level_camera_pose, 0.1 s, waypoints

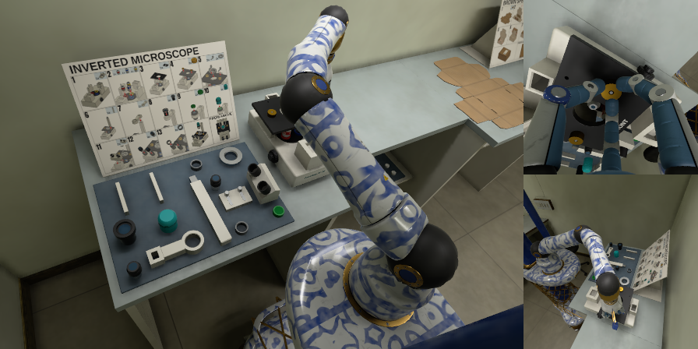R 225 606 776, 0 100 0, 48 1 -88, 18, tips 0 -16 146, 16 7 146, -14 10 146. Base. Camera 754, 11 78 62, 99 -14 0
R556652444500600500548501412018t500500500i500500500m500500500 B500500500

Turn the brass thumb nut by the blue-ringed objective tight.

R556652444500600500539501408032t500534476i460480464m537475464
